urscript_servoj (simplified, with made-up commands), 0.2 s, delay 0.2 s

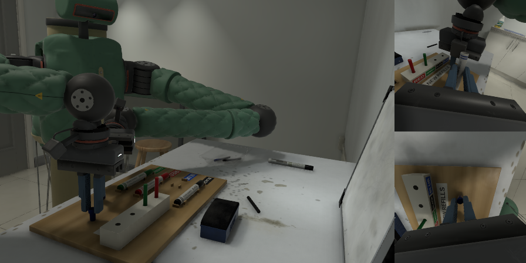R joints 95 35 -95 100 92 -86 102, 792 -89 45, 1 0 -100, -60 -80 0, 15. L joints 76 35 -87 129 3 -68 -99, 724 -63 108, 87 -43 -24, -44 -90 0, 15. Torso joints 454. Base. Camera 1359 -172 320, -86 46 -22, 46 89 5
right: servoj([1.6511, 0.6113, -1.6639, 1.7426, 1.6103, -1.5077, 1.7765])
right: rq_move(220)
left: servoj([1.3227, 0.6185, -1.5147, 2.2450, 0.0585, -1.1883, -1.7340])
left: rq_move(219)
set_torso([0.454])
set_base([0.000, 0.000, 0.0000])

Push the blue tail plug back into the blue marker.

right: servoj([1.6659, 0.6099, -1.6499, 1.7388, 1.6294, -1.5303, 1.7739])
right: rq_move(229)
left: rq_move(254)
set_base([0.000, 0.000, 0.0001])
